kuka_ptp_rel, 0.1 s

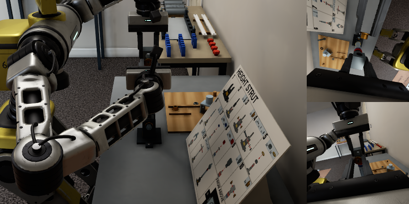R joints 31 72 -37 130 -23 40 -80, 322 -87 292, 1 100 0, 100 -1 0, 23. L joints 113 15 -84 105 -65 95 2, 323 -6 291, 0 0 -100, -100 1 0, 32. Torso joints 334. Base. Camera 308 -1038 669, 3 89 -46, 100 -3 0

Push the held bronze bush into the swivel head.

R: PTP_REL {A1 0.89, A2 -0.83, A3 -0.85, A4 0.24, A5 -1.18, A6 -0.78, A7 1.07}
R: GRIP(0.3)
L: PTP_REL {A1 -0.12, A2 0.03, A3 -0.10, A4 0.05, A5 -0.14, A6 -0.09, A7 -0.03}
L: GRIP(0.4)
